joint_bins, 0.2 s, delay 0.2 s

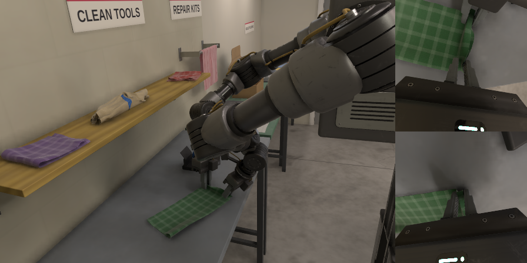R joints 66 16 -105 73 -57 -15 -14, 513 -125 14, 4 9 -100, -36 -93 -10, 14. L joints 57 -11 -114 80 -56 -60 -27, 416 -90 17, 52 -11 -85, -33 -94 -8, 14. Torso joints 939. Base. Camera 128 759 637, 38 -84 -38, -92 -38 -8

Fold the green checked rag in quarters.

128 126 128 125 128 129 128 17 130 131 127 132 132 129 127 0 128 128 128 128
